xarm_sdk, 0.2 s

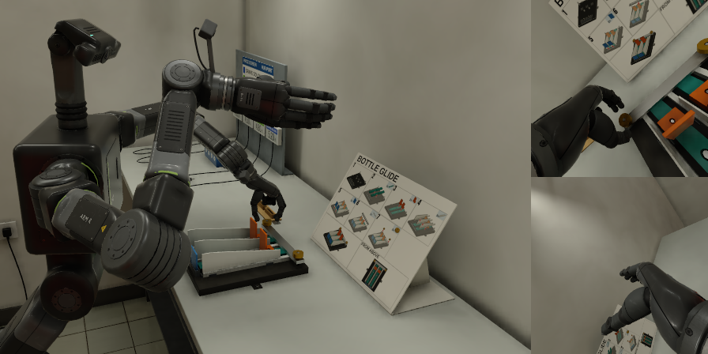R 470 -244 547, 83 54 -11, 54 -84 -8, 96, tips 15 -12 123, 21 106 124, 4 106 125, -13 107 122, -28 104 102. L 474 250 70, 0 0 -100, -100 -8 0, 44, tips 15 -17 124, 24 -76 125, 6 -76 125, -10 -40 66, -21 -39 60. Base. Camera 275 -1138 721, 13 93 -35, 99 -13 2
right.set_servo_cartesian([470.4, -244.5, 546.6, -142.6, -82.1, -4.6])
right.set_gripper_position(850)
right.move_thumb(15.0, -12.0, 123.1)
right.move_index(21.1, 105.7, 124.2)
right.move_middle(4.0, 106.3, 125.3)
right.move_ring(-12.5, 106.7, 121.6)
right.move_little(-28.2, 104.4, 102.2)
left.set_servo_cartesian([474.4, 250.4, 70.4, 180.0, 0.1, -85.4])
left.set_gripper_position(392)
left.move_thumb(15.0, -16.9, 124.2)
left.move_index(23.7, -76.2, 125.3)
left.move_middle(6.3, -76.3, 125.2)
left.move_ring(-9.7, -40.3, 65.9)
left.move_little(-21.4, -39.0, 59.7)
base.move(0.0, 0.0, 0.0)

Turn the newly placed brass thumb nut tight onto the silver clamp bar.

right.set_servo_cartesian([470.4, -244.2, 546.7, -142.8, -82.2, -4.4])
left.set_servo_cartesian([474.5, 251.7, 58.9, 180.0, 0.1, -85.4])
left.set_gripper_position(319)
left.move_thumb(15.0, -21.4, 123.7)
left.move_index(23.8, -74.0, 124.8)
left.move_middle(6.3, -74.6, 124.7)
left.move_ring(-9.8, -40.3, 65.3)
left.move_little(-21.0, -39.1, 59.1)
base.move(-0.2, 0.0, 0.0)
